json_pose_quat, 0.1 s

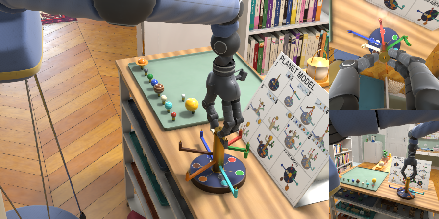R 658 -426 175, 0 0 -100, 40 -92 0, 23, tips 0 -25 177, 15 19 178, -15 20 178. Base. Camera 273 -1669 1047, 15 83 -53, 98 -18 -1
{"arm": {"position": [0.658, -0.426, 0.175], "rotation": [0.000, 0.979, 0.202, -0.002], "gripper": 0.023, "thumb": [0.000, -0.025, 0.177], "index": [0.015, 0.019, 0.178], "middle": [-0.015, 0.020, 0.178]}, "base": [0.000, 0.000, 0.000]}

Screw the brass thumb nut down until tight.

{"arm": {"position": [0.657, -0.426, 0.176], "rotation": [0.002, 1.000, -0.006, 0.000], "gripper": 0.007, "thumb": [0.000, -0.017, 0.174], "index": [0.015, 0.015, 0.177], "middle": [-0.015, 0.015, 0.176]}}
